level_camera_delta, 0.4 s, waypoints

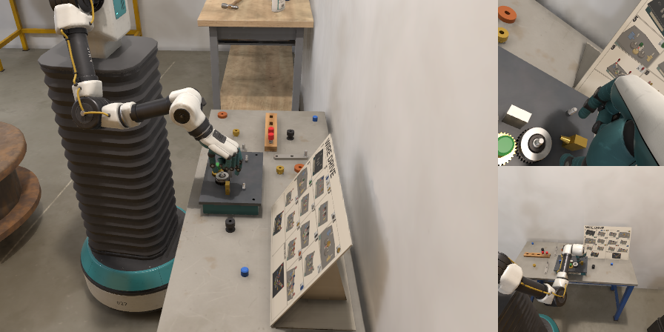R -69 775 1102, 0 100 1, 99 1 -16, 30, tips 15 15 124, 15 78 126, 6 44 74, -10 40 66, -21 39 59. Base. Camera 1696, 0 57 82, 100 0 0

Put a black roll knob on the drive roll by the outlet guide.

R501509491499501499499t500499500i500501500m500500500r500500500l500500500 B500500500
